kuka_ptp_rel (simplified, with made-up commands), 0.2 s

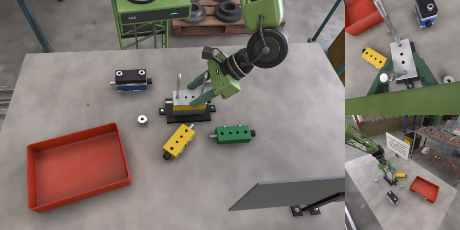R joints -15 37 100 -42 68 -43, 811 47 75, -8 -67 -74, -99 12 0, 51. Torso joints 631. Base. Camera 1205 -108 638, -52 13 -85, 21 98 3

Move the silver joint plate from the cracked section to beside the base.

PTP_REL {A1 0.00, A2 -0.64, A3 -0.49, A4 0.30, A5 0.84, A6 -0.81}
GRIP(41.5)
